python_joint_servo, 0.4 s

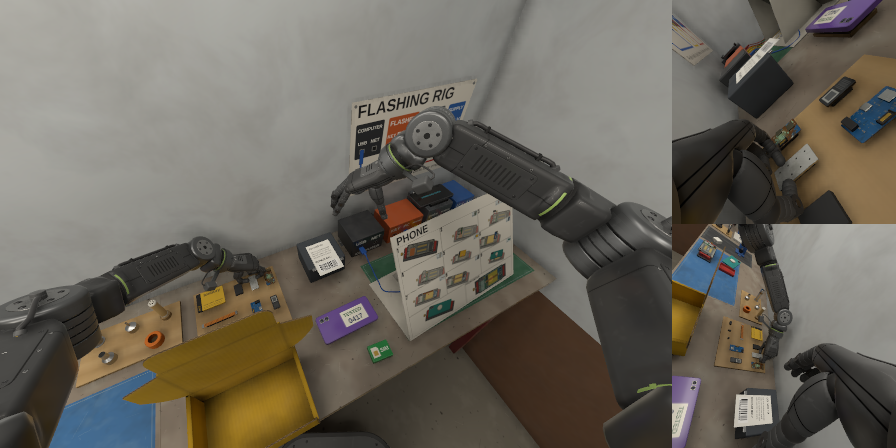R joints 77 38 -68 99 96 -71 -23, 508 -57 1096, 0 0 -100, 17 99 0, 81, tips 13 -10 103, 18 89 104, 3 90 105, -11 90 102, -24 88 86. L joints 55 41 -87 58 121 -40 -75, 552 246 773, 0 0 -100, -42 91 0, 9, tips 14 -24 90, 15 -53 92, 5 -37 56, -8 -34 50, -18 -34 45. Torso joints 785. Base. Camera 135 -1 1456, 69 -1 -72, -2 -100 0
right.servo_j([1.353, 0.661, -1.185, 1.719, 1.676, -1.241, -0.403])
right.gripper.move(0.081)
right.move_thumb(0.013, -0.010, 0.103)
right.move_index(0.018, 0.089, 0.104)
right.move_middle(0.003, 0.090, 0.105)
right.move_ring(-0.011, 0.090, 0.102)
right.move_little(-0.024, 0.088, 0.086)
left.servo_j([0.966, 0.723, -1.519, 1.004, 2.107, -0.697, -1.316])
left.gripper.move(0.009)
left.move_thumb(0.014, -0.024, 0.090)
left.move_index(0.015, -0.053, 0.092)
left.move_middle(0.005, -0.037, 0.056)
left.move_ring(-0.008, -0.034, 0.050)
left.move_little(-0.018, -0.034, 0.045)
torso.move(0.785)
base.move(0.000, 0.000, 0.000)

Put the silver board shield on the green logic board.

right.servo_j([1.351, 0.662, -1.185, 1.722, 1.674, -1.240, -0.402])
left.servo_j([1.075, 0.832, -1.605, 1.192, 2.073, -0.671, -1.166])
left.gripper.move(0.000)
left.move_thumb(0.014, -0.027, 0.089)
left.move_index(0.015, -0.049, 0.090)
left.move_middle(0.005, -0.038, 0.054)
left.move_ring(-0.008, -0.035, 0.048)
left.move_little(-0.018, -0.035, 0.043)
torso.move(0.786)
base.move(0.000, 0.000, -0.001)
